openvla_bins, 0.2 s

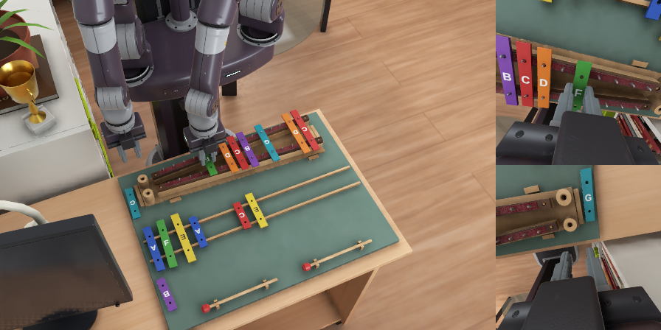R -300 -29 1307, -1 56 83, -92 32 -23, 26. L -108 -20 1347, -1 56 83, -92 32 -23, 19. Base. Camera 1189, 1 -56 -83

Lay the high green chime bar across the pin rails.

128 128 128 128 128 128 71 128 130 132 128 129 129 0 128 128 128
